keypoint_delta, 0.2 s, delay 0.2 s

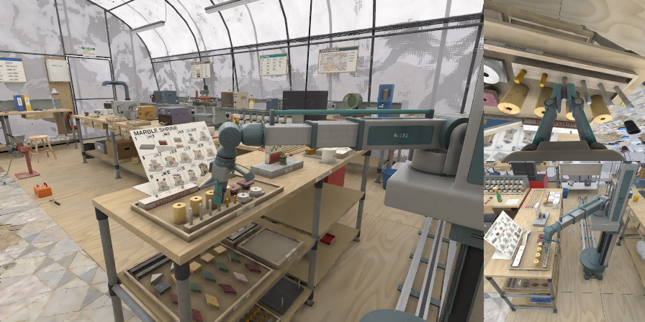R -79 361 809, -18 98 9, -43 0 -90, 9. Base. Camera 1294, 0 27 96, 100 0 0

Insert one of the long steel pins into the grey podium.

R500489500496501492504501508 B500500500
